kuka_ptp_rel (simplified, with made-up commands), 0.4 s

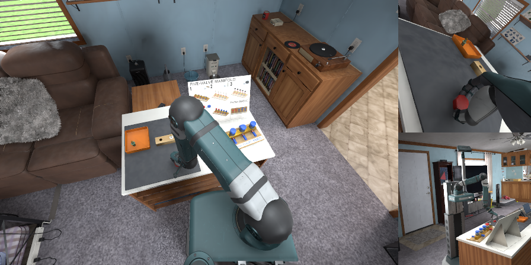R joints -40 64 119 -40 0, 396 303 838, 0 0 -100, 76 65 0, 31, tips 15 24 124, 24 70 125, 6 71 125. Torso joints 801. Base. Head 0 56. Camera 11 173 1744, 56 0 -83, 0 -100 0

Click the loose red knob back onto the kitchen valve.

PTP_REL {A1 1.62, A2 -10.92, A3 6.90, A4 3.96, A5 -0.09}
GRIP(16.3)
SET_thumb({thumb_x 0.0, thumb_y 0.9, thumb_z -0.2})
SET_index({index_x -0.9, index_y -2.3, index_z -0.6})
SET_middle({middle_x 0.0, middle_y -2.4, middle_z 0.4})
